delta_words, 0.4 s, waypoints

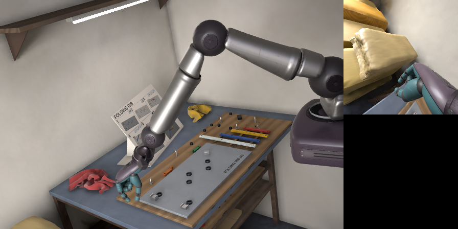R -267 713 1062, 0 100 0, -100 0 7, 7, tips 15 31 125, 15 62 125, 6 44 75, -10 40 67, -21 39 60. Base. Camera 1661, -7 38 92, 98 18 0

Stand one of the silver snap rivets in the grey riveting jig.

R down 47 open 1t500500500i500501500m500500499r500500499l500500499
